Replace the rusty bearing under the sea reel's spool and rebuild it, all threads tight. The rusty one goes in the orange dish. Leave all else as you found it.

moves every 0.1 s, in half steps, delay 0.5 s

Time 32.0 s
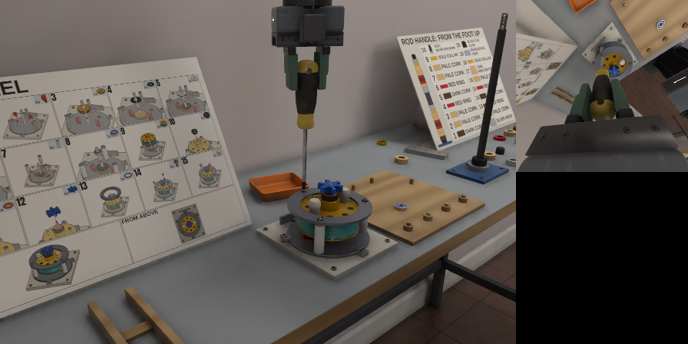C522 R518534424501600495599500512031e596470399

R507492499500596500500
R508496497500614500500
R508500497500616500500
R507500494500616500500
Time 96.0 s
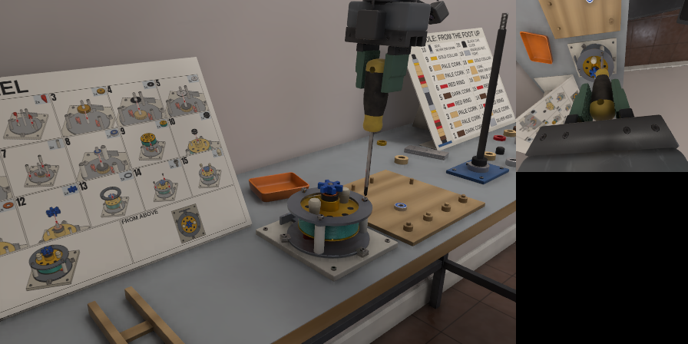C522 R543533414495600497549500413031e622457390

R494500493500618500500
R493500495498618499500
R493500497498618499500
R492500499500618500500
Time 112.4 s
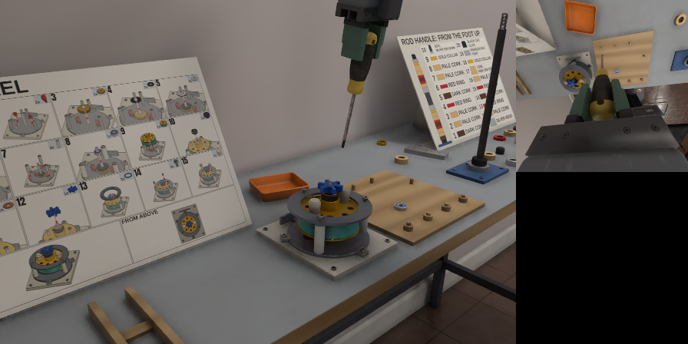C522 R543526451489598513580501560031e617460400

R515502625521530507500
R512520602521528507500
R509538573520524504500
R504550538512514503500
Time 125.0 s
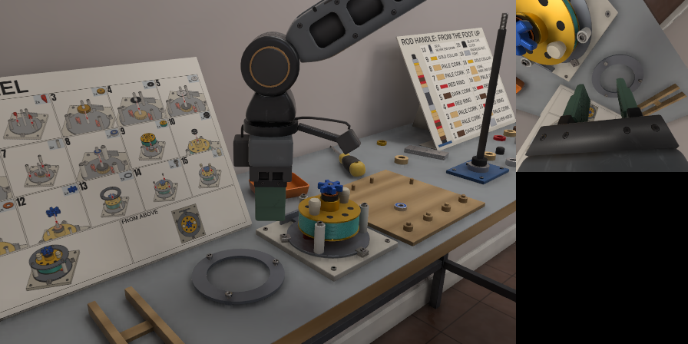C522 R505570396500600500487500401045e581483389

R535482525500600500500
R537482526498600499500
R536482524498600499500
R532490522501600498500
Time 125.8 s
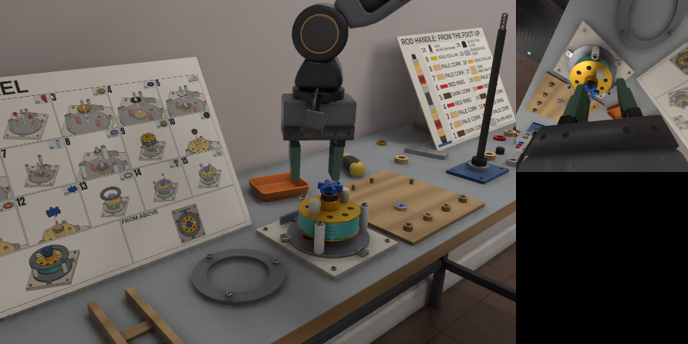C522 R523562408500600500402500519045e596470393

R500506500
hold
R500500500500500500500
hold
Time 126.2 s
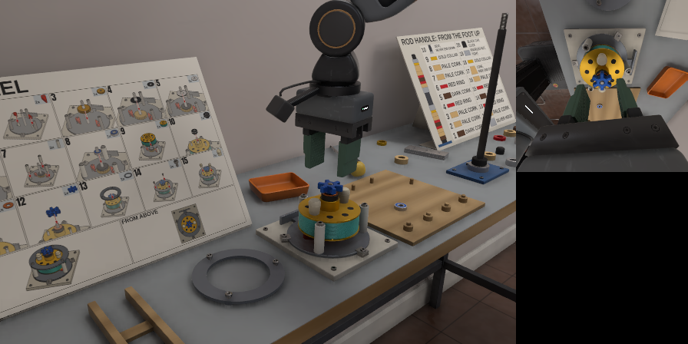C522 R527563411500600500433500574045e597469394

hold
hold
R500510500
R499520502
R499524502
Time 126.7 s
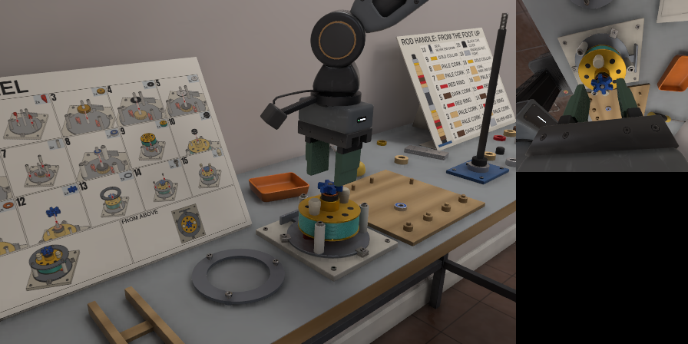C522 R527565411500600500439500579045e597469394

R500518500
R500512500
R500506500
hold
R500500500500500500460
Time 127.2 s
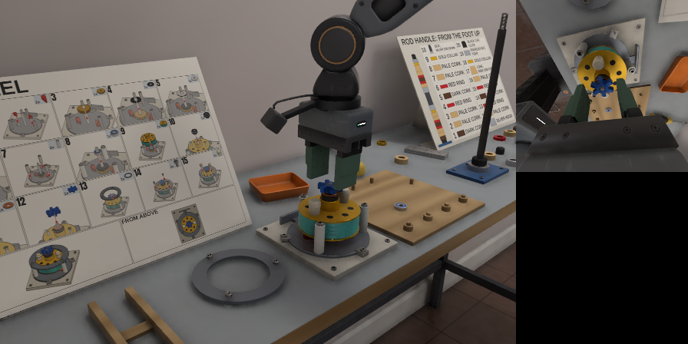C522 R527567411500600500439500579045e596470394

R500500500500500500460
R500500500500500500460
R500498500500500500460
R500498500500500500464
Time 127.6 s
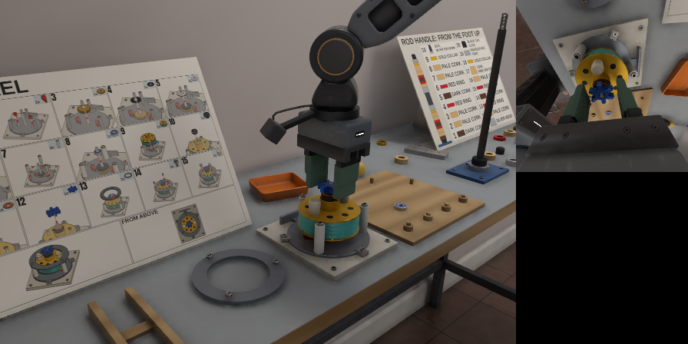C522 R527570411500600500439500579045e594471395

hold
hold
hold
hold
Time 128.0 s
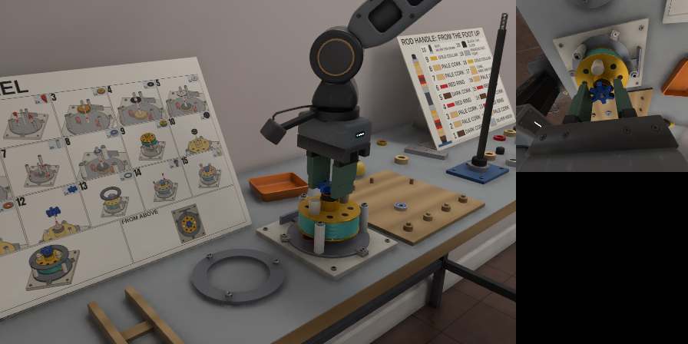C522 R527570411500600500439500579035e594471395

hold
hold
R500496500
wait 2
R500496500500452500500
R500496500500404500500
R500496500500386500500
R500496500500384500500
R500496500500384500500
R500496500500386500500
R500496500500386500500
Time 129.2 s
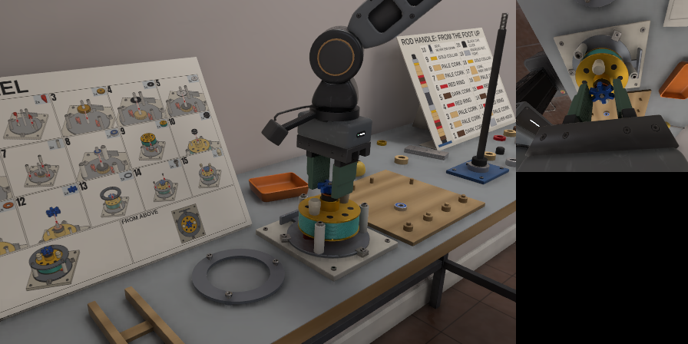C522 R527570411500600500422500562035e594471395

R500496500500386500500
R500496500499386502500
R500496500499384502500
R500496500501384503500
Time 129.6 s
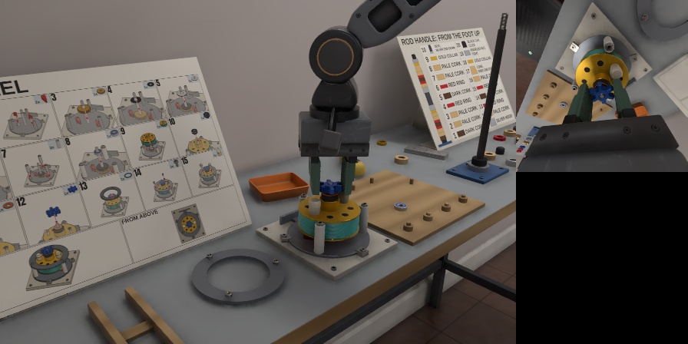C522 R527570411500600500402500480035e594471395

R500496500499386502500
R500496500500386500500
R500496500499386502500
R500496500499386502500
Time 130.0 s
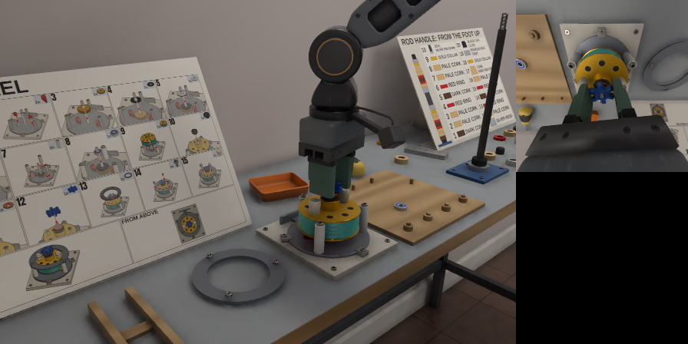C522 R527570411501600500451500413035e594471395

R500496500500386500500
R500496500500386500500
R500496500499384502500
R500496500499384502500
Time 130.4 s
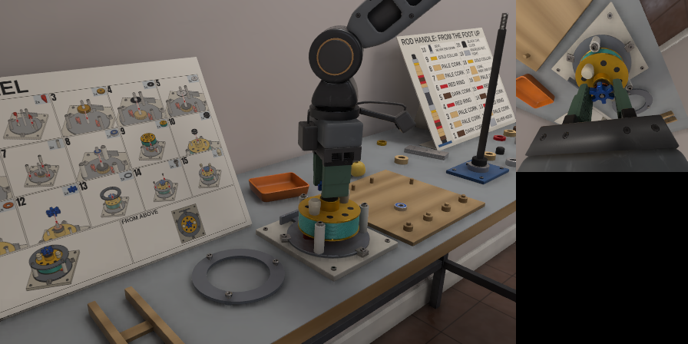C522 R527570411501600500535500406035e594471395

R500496500499386502500
R500496500499386502500
R500496500499386502500
R500496500499386502500
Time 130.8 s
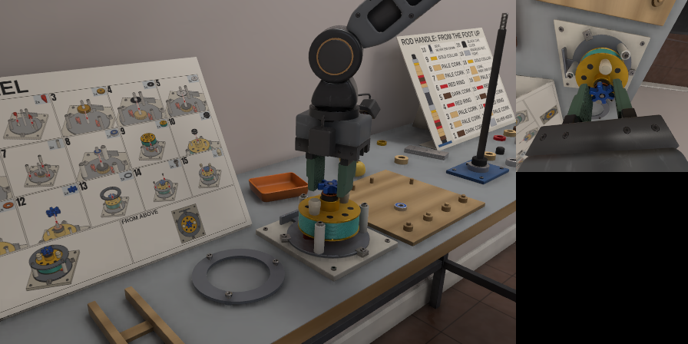C522 R527570411501600500594499466035e594471395

R500496500499394502500
R500496500499434502500
R500496500499476502500
hold
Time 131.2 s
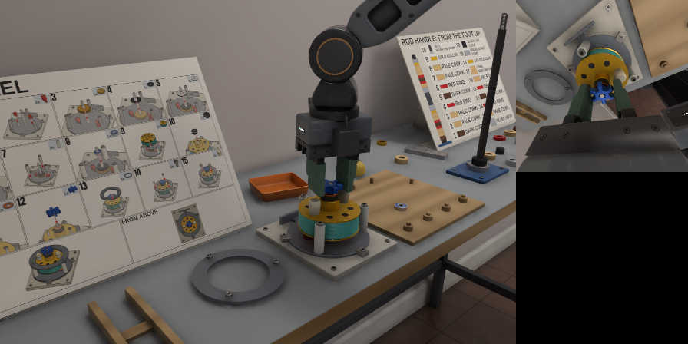C522 R527570411501600500587499550035e594471395

hold
hold
hold
hold
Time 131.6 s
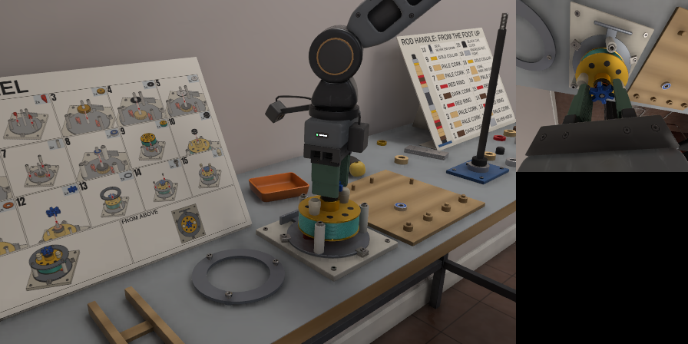C522 R527570411501600500543500590035e594471395

hold
R500494500
hold
hold
R500494500500500500510
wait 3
R502502501
hold
R502502501500526500500
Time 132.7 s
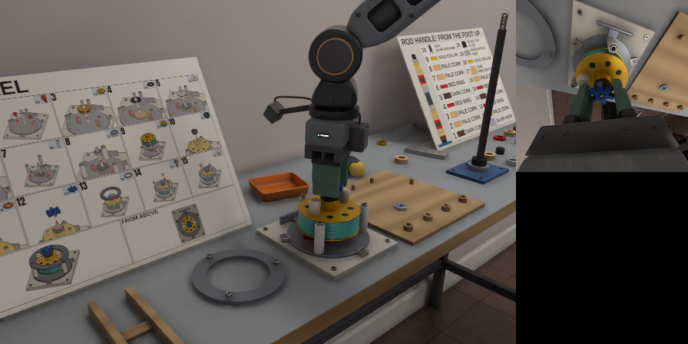C522 R527570411500600500542500591038e594471395

R500502500500572500500
R500500500500604500500
R500500500500614500500
R500500500498614499500
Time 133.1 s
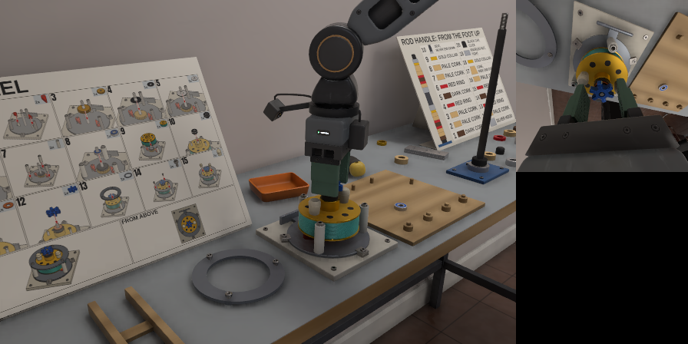C522 R527569411500600500542500591045e595471395

R500500500498616499500
R500500500500616500500
R500498500500616500500
R500498500500616500500
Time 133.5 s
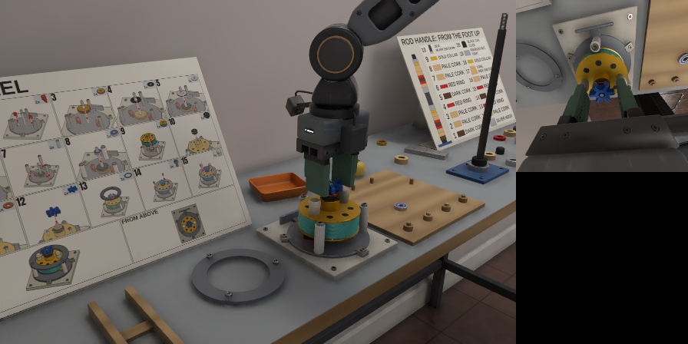C522 R527569411500600500590500544045e594471395

R500500500500614500500
R500500500500614500500
R500500500498616499500
R500500500498616499500
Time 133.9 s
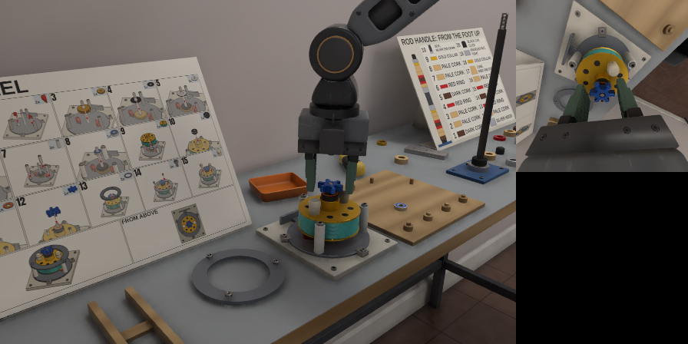C522 R527569411500600500591500460045e594471395

R502500501500614500500
R500500500500614500500
R500500500498616499500
R500500500498616499500
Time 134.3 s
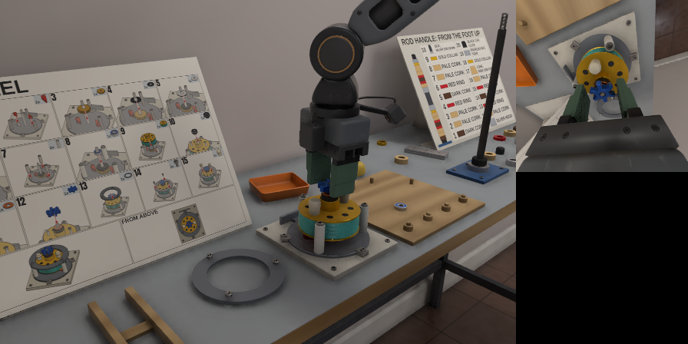C522 R527569411500600500538500408045e595471395

R500500500500616500500
R500500500500616500500
R500500500498614499500
R502500501498614499500
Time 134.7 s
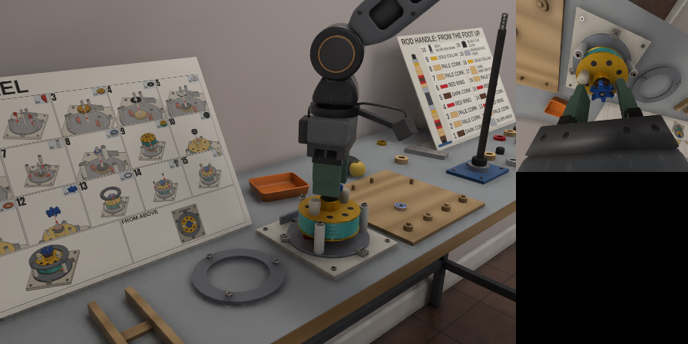C522 R527569411500600500445500417045e595471395

R500500500500616500500
R500498500500616500500
R500498500500614500500
R500500500500590500460
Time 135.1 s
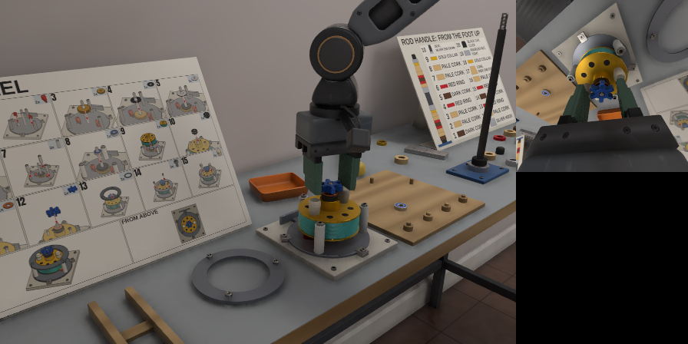C522 R527569411500600500402500478045e594471395

R500500500500544500460
R500500500500510500460
hold
R500500500500500500462
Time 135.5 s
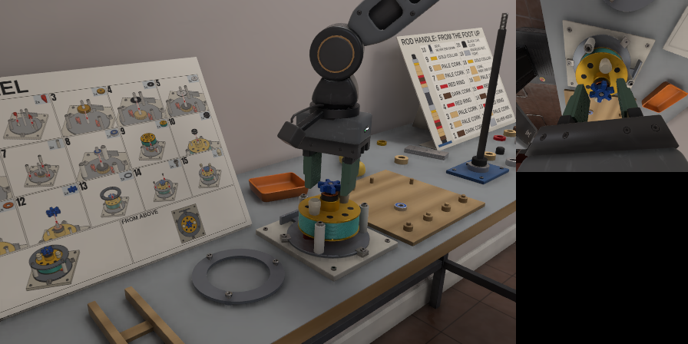C522 R527569411500600500428500569045e595471395

hold
R500500500500474500500
R500500500500428500500
R500500500500396500500
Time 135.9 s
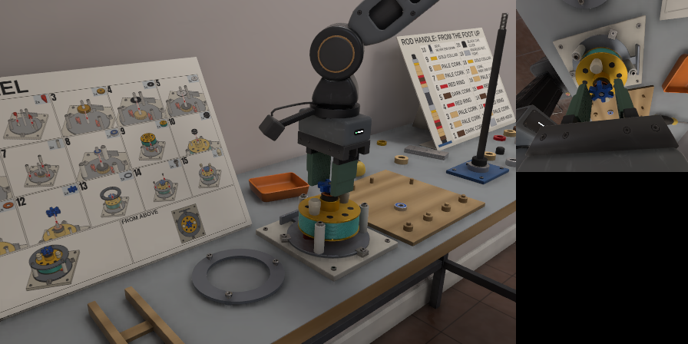C522 R527569411500600500442500581036e595471395

R500500500500386500500
R500500500500384500500
R500500500500384500500
R500500500500384500500
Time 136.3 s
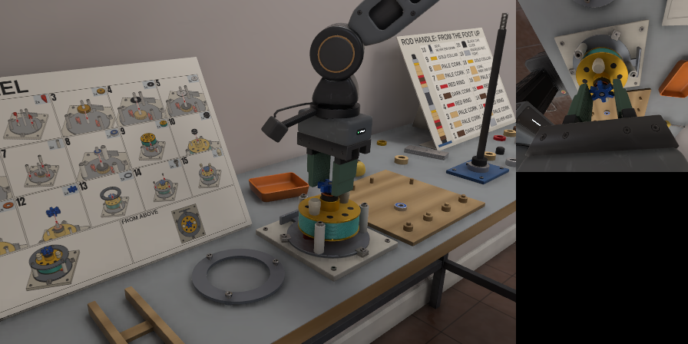C522 R527569411500600500424500565035e595471395

R500500500502384501500
R500500500502384501500
R500500500500384500500
R500500500500384500500
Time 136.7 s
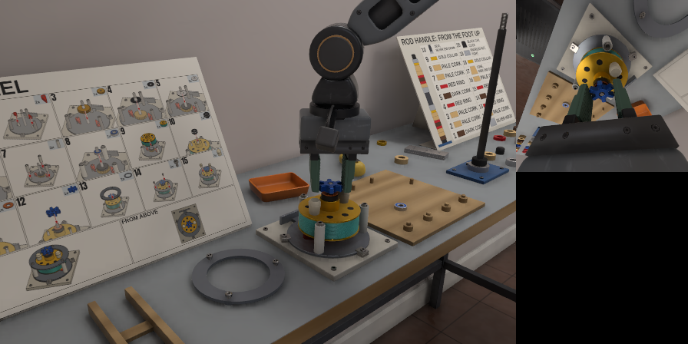C522 R527569411500600500401500484035e594471395

R500500500499386502500
R500500500499386502500
R500500500500384500500
R500500500500384500500
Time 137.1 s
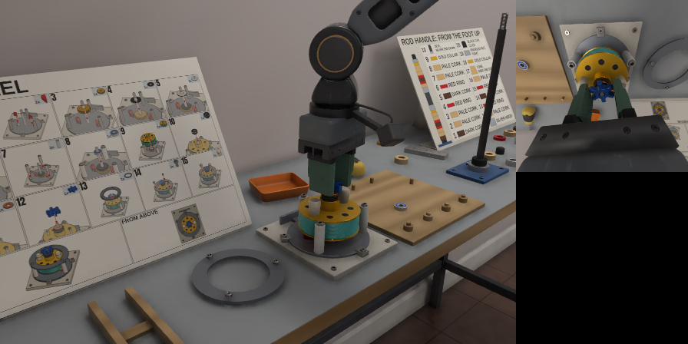C522 R527569411501600500449500414035e594471395

R500500500499384502500
R500500500499384502500
R500500500499384502500
R500500500500384500500
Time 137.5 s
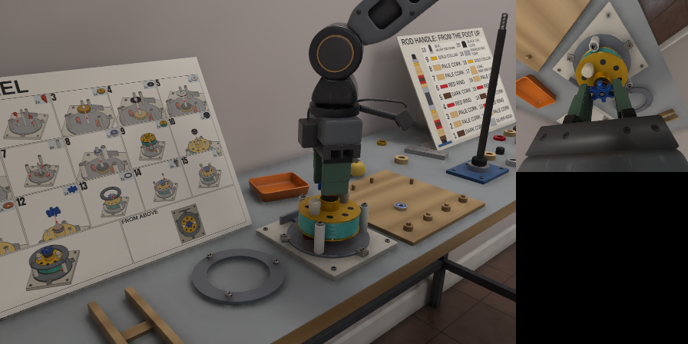C522 R527569411501600500533500406035e594471395

R500500500500386500500
R500500500499386502500
R500500500499384502500
R499500502499384502500
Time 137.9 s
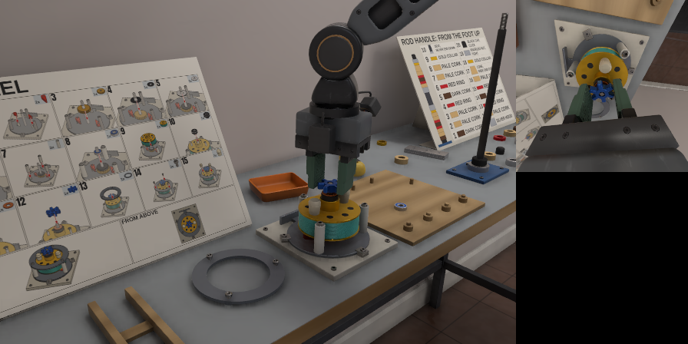C522 R527569411500600500589499455035e594471395

R499500502499384502500
R500500500499410502500
R500500500499458502500
R500500500499490502500
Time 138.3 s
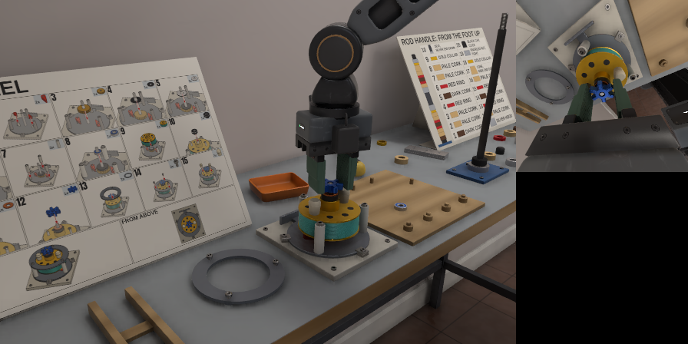C522 R527569411501600500587499549035e594471395

hold
hold
hold
hold
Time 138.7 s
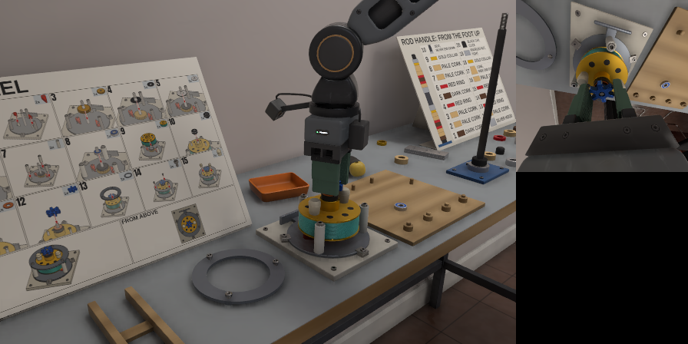C522 R527569411501600500542500591035e595471394

R499504502
hold
hold
R500504500500500500510
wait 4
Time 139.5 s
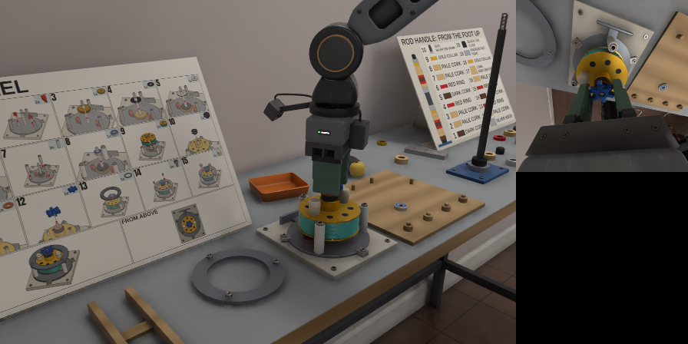C522 R527569411500600500542500591035e594471395

hold
R500500500499526502500
R500500500500572500500
R500500500500604500500
R500500500500614500500
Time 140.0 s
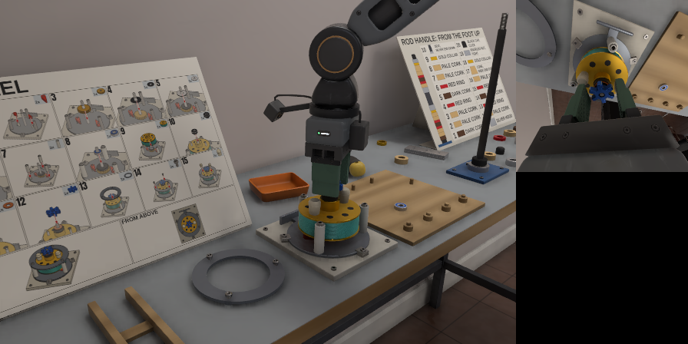C522 R527569411501600500542500591045e594471395

R500498500500616500500
R500500500498616499500
R500500500498614499500
R501500503500614500500
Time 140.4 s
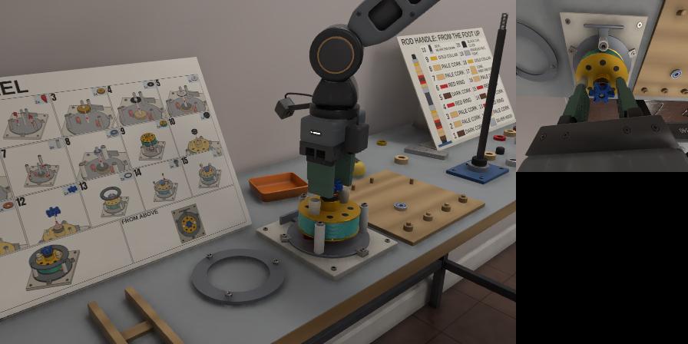C522 R527570411500600500571500571045e594471395

R500500500500616500500
R500500500500616500500
R500500500499614497500
R500500500498614499500
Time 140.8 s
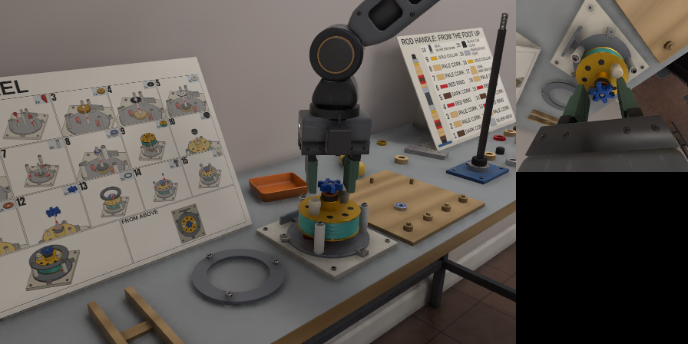C522 R527570411500600499600500491045e594471395

R500500500500616500500
R500500500500616500500
R500500500500616500500
R500500500500616500500
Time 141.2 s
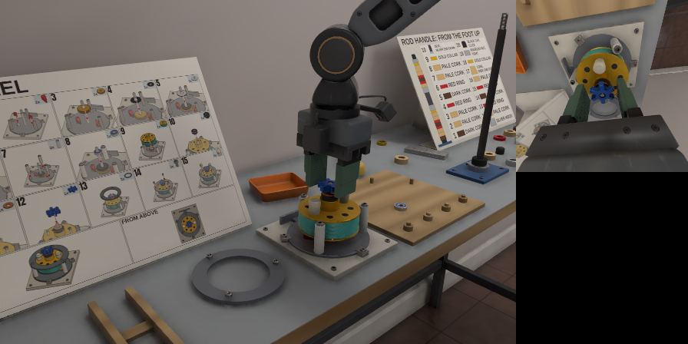C522 R527569411500600500548500412045e594471395

R500500500498614499500
R500500500498614499500
R502500501500616500500
R500498500500616500500
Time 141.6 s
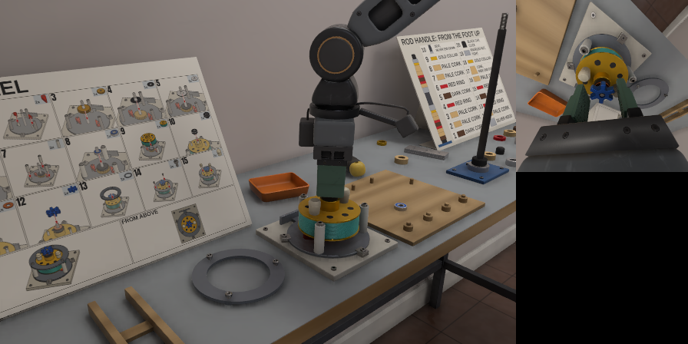C522 R527570411500600500464500407045e594471395

R500498500500616500500
R500500500500616500500
R500500500500614500500
R500500500498614499500
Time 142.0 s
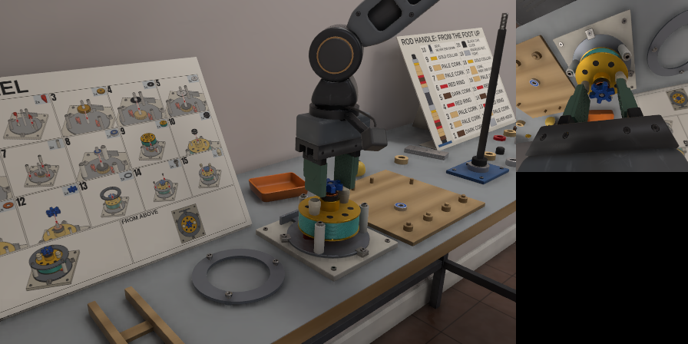C522 R527570411500600500405500468045e594471395

R500500500498590499460
R500500500500544500460
R500500500502510501460
R500500500500500500500
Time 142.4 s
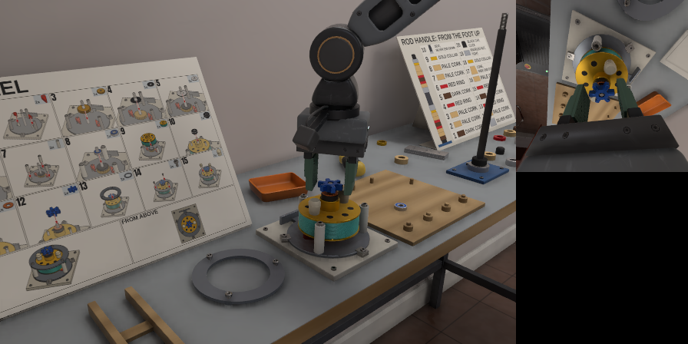C522 R527569411500600500409500542045e594471395

R500500500500500500460
R500500500500500500490
R500500500500500500490
R500500500500500500490
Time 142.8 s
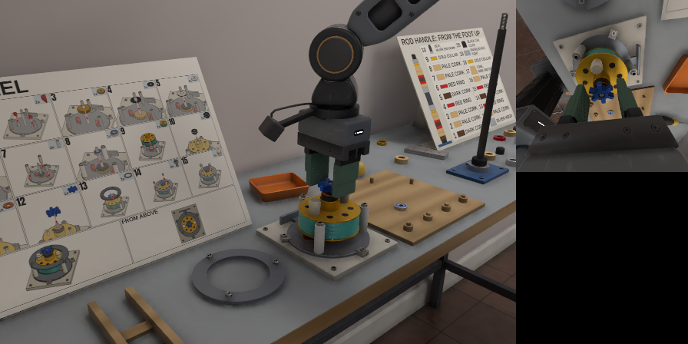C522 R527570411500600500442500582042e594471395

R500500500500474500500
R500500500500428500500
R500500500500396500500
R500500500500386500500
R500500500500384500500
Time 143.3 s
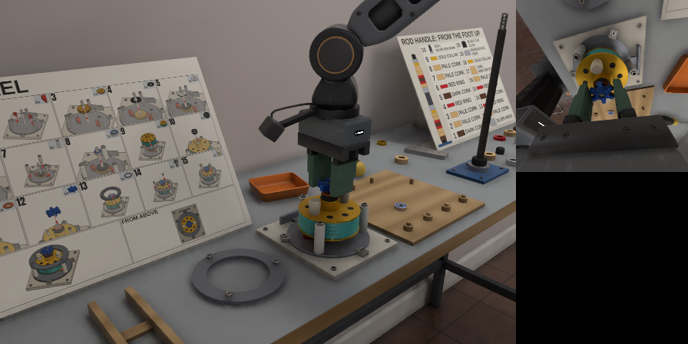C522 R527570411500600500442500582035e594471395

R499500502500384500500
R499500502500384500500
R499500502499384502500
R500500500499384502500
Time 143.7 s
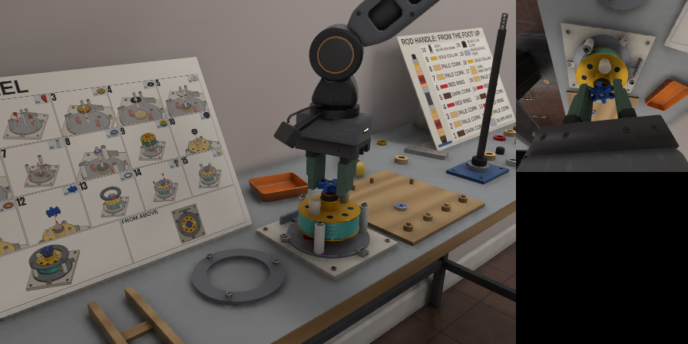C522 R527569411500600500407500537035e594471395

R500500500499384502500
R500500500499386502500
R500500500499386502500
R500500500499384502500
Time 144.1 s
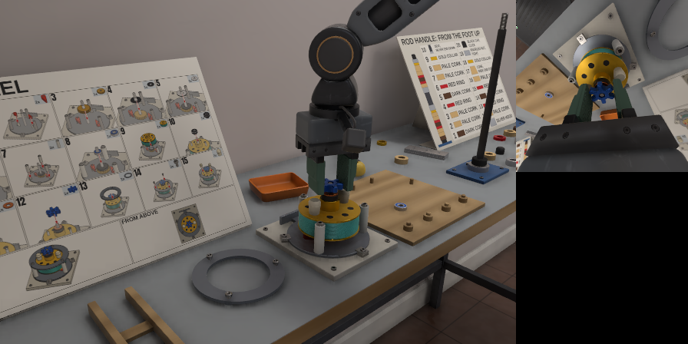C522 R527569411501600500412500453035e594471395

R500500500499384502500
R500500500499384502500
R500500500499384502500
R500500500499384502500
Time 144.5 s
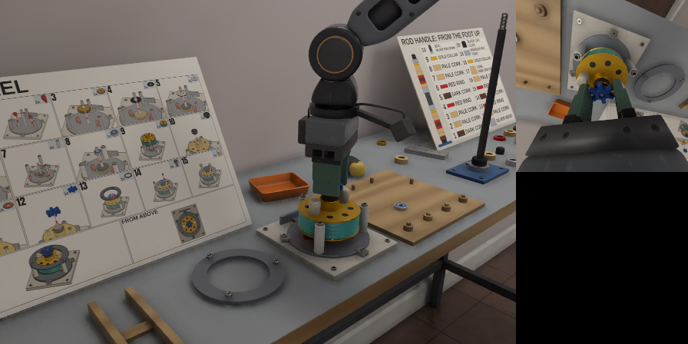C522 R527569411501600500479500402035e594471395

R500500500499386502500
R500500500499386502500
R500500500499384502500
R500500500499384502500
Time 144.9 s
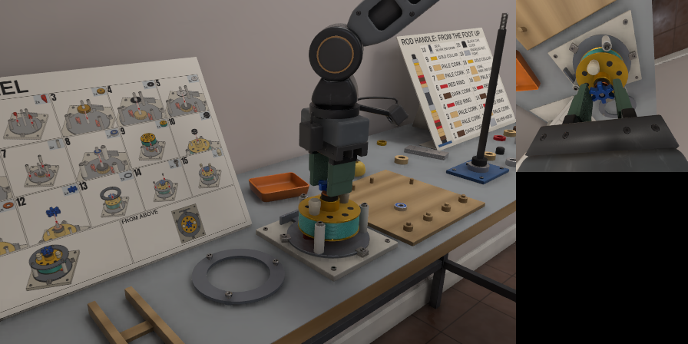C522 R527569411501600500553500415035e594471395

R500500500500384500500
R500500500500384500500
R500500500499384502500
R500500500499410502500
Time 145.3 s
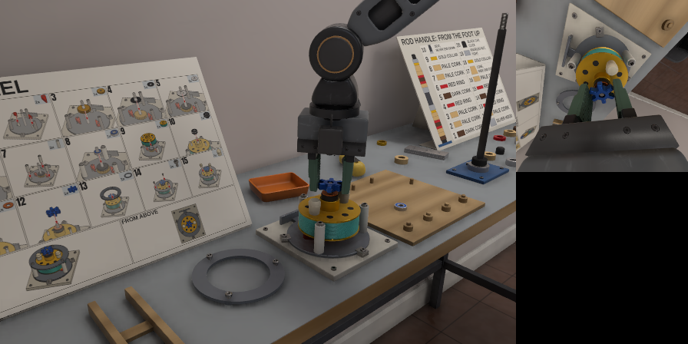C522 R527569411500600500600500497035e594471395

R500500500500458500500
R500500500500490500500
hold
hold
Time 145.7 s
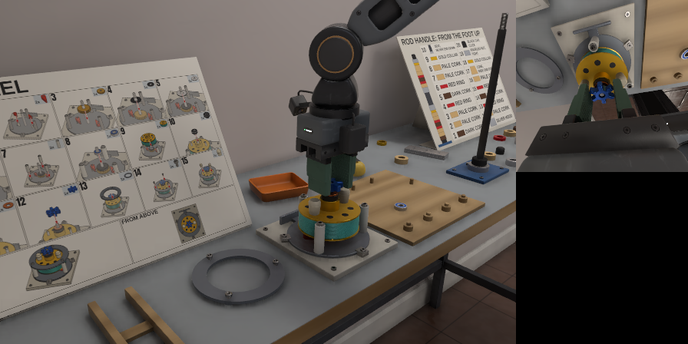C522 R527569411500600500567500575035e594471395

R500500500500500500510
hold
hold
hold
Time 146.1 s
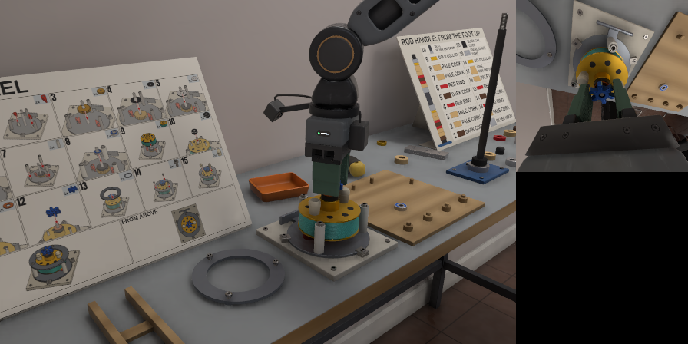C522 R527569411500600500542500591035e594471394

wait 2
R500500500500526500500
R500500500500572500500
R500500500500604500500
R500500500500614500500
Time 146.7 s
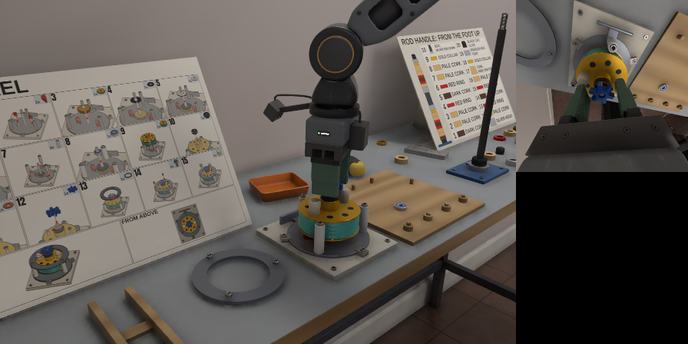C522 R527569411500600500542500591045e594471394

R500500500500616500500
R502500501500616500500
R502500501500614500500
R499500502500614500500
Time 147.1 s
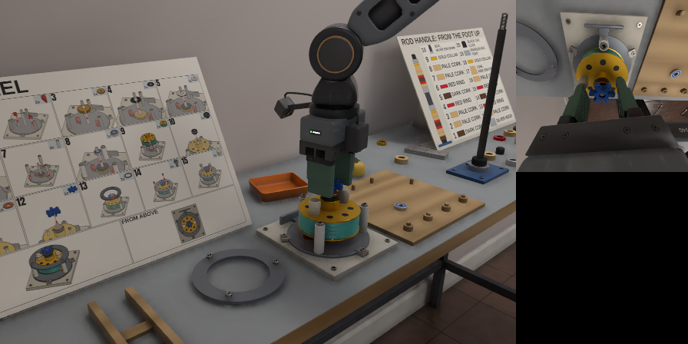C522 R527569411500600500571500571045e594471394

R499500502500616500500
R500500500500616500500
R500498500500616500500
R500500500498614499500
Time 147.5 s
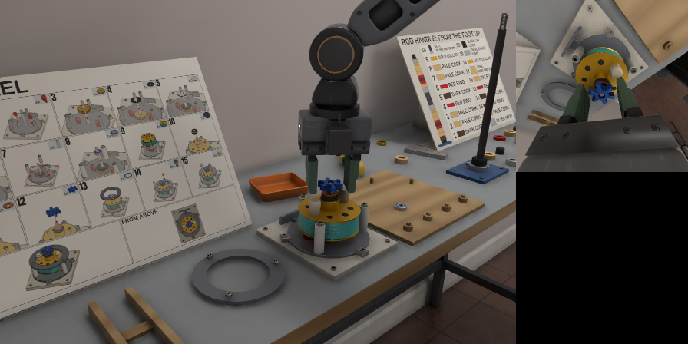C522 R527569411500600500598500481045e594471394

R500500500499614502500
R500500500500616500500
R501498498500616500500
R500500500498616499500
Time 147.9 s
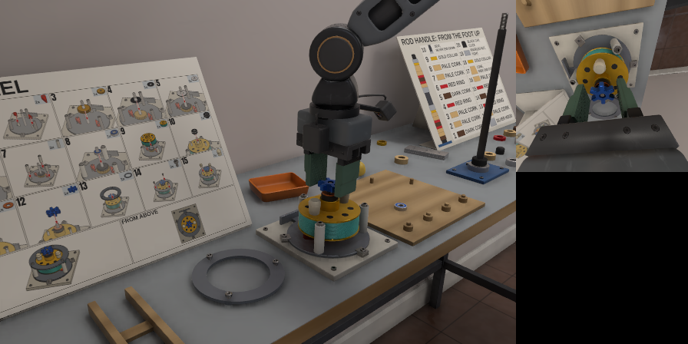C522 R527569411500600500548500412045e594471395

R500500500498614499500
R500500500500614500500
R500500500500616500500
R500500500500616500500
